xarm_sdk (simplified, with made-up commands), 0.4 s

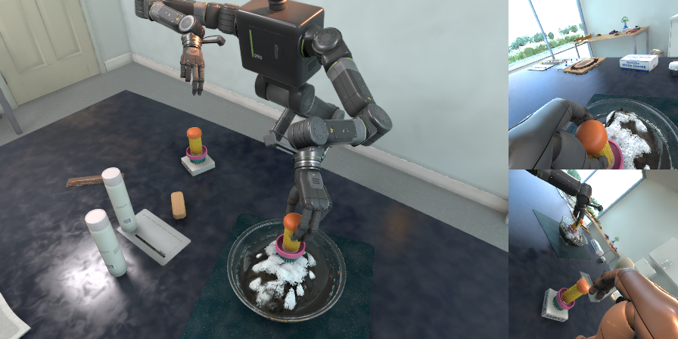R 405 -67 203, 38 17 -91, 53 76 37, 62, tips 15 8 124, 24 85 125, 6 86 125, -10 40 66, -21 39 60. L 662 512 159, 46 -3 -89, -46 -86 -21, 31, tips 15 -22 124, 24 -67 125, 6 -68 125, -10 -43 56, -22 -41 51. Base. Camera 1103 758 765, -59 -48 -65, -64 77 1
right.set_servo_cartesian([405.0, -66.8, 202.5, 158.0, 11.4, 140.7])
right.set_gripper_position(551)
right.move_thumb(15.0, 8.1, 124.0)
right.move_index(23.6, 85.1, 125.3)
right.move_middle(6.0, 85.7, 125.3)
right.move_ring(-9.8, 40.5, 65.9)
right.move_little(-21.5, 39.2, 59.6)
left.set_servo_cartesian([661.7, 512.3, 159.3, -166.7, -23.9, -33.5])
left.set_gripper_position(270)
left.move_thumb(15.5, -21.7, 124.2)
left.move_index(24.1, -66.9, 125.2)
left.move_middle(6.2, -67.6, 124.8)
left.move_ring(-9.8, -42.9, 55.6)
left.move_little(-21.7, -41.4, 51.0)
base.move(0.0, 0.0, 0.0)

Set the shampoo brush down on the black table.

right.set_servo_cartesian([404.7, -66.3, 202.8, 158.0, 11.4, 140.7])
right.set_gripper_position(554)
right.move_thumb(15.1, 8.2, 124.0)
right.move_index(23.6, 84.9, 125.3)
right.move_middle(6.1, 85.5, 125.3)
right.move_ring(-9.9, 40.5, 66.1)
right.move_little(-20.9, 39.1, 59.2)
left.set_servo_cartesian([646.1, 505.5, 159.2, -166.6, -23.9, -33.6])
left.set_gripper_position(138)
left.move_thumb(18.4, -52.6, 114.2)
left.move_index(21.7, -52.2, 120.3)
left.move_middle(5.2, -52.6, 118.7)
left.move_ring(-9.9, -43.1, 55.2)
left.move_little(-21.0, -40.6, 51.8)
base.move(0.0, 0.1, 0.0)
